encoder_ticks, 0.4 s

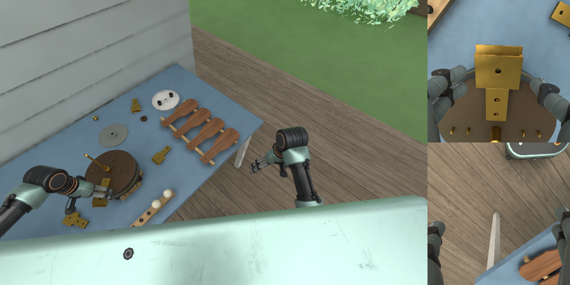R joints -9 10 119 10 -109 -85, 358 -270 179, 0 0 -100, 0 100 0, 126, tips 0 -75 146, 12 74 147, -12 74 147. L joints -27 59 110 52 -73 -78, 321 443 154, 3 -1 -100, 9 100 -1, 76, tips 0 47 145, 12 -46 147, -12 -46 147. Torso joints 865. Base. Camera 118 -6 850, 50 -5 -87, -10 -99 0
1946,2157,3398,2163,804,1079,126,0,-75,146,12,74,147,-12,74,147,1743,2715,3294,2645,1223,1162,76,0,47,145,12,-46,147,-12,-46,147,865,0,0,2048

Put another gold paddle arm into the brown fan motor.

1946,2157,3398,2162,804,1079,126,0,-75,146,12,74,147,-12,74,147,1812,2810,3292,2683,1154,1040,76,0,47,145,12,-46,146,-12,-46,147,865,0,0,2048
